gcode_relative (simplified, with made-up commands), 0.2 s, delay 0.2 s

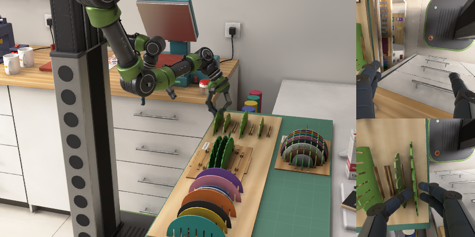R 378 221 84, 0 0 -100, -100 0 0, 13, tips 0 -16 145, 12 14 147, -12 14 147. L 109 223 111, 31 0 -95, -95 0 -31, 126, tips 0 75 145, 12 -74 147, -12 -74 147. Base. Camera 768 -1591 859, -27 87 -40, 96 29 -2

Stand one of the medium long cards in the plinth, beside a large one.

T1 G91 G1 X1.3 Y0.2 Z-0.4 A0.0 B0.0 C0.0 S3.8
T1 M100 (thumb) 0.0 5.3 -0.1
T1 M100 (index) 0.0 -4.5 0.0
T1 M100 (middle) 0.0 -5.1 -0.1
